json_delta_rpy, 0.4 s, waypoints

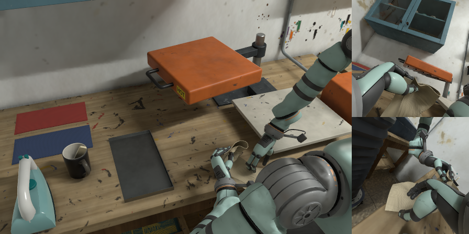R 374 57 26, 0 2 -100, -26 96 2, 38, tips 13 14 104, 18 64 105, 4 65 105. L 396 164 108, 66 -74 -10, -69 -56 -46, 0, tips 13 -32 105, 18 -44 106, 3 -44 106. Camera -271 556 832, 75 -24 -61, -32 -95 -1

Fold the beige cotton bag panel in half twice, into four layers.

{"right": {"position": {"x": -0.2, "y": 0.4, "z": -11.9}, "rotation": {"roll": 0.0, "pitch": 0.0, "yaw": -0.2}, "grip": 0.48, "thumb": {"thumb_x": 0.1, "thumb_y": -0.2, "thumb_z": 0.0}, "index": {"index_x": 0.0, "index_y": 0.1, "index_z": 0.0}, "middle": {"middle_x": 0.0, "middle_y": 0.1, "middle_z": 0.0}}, "left": {"position": {"x": -0.3, "y": 0.3, "z": 0.1}, "thumb": {"thumb_x": 0.7, "thumb_y": -12.1, "thumb_z": -3.9}, "index": {"index_x": -1.1, "index_y": 8.3, "index_z": -3.0}, "middle": {"middle_x": 0.3, "middle_y": 4.1, "middle_z": -1.8}}}
